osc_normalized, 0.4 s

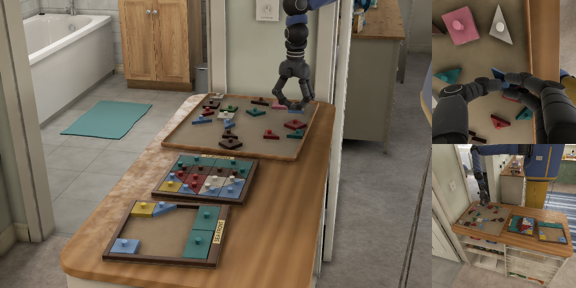R 481 -649 55, 1 0 -100, -93 37 -1, 1, tips 0 -14 158, 15 10 160, -15 9 160. Base. Camera 440 1244 777, 15 -90 -42, -99 -16 -2

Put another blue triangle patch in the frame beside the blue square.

[0.267, 0.574, 0.051, 0.000, 0.000, 0.000, 1.00, 0.000, 0.000, 0.000, 0.000, 0.000, 0.000, 0.000, 0.000, 0.000, 0.000, 0.000, 0.000]
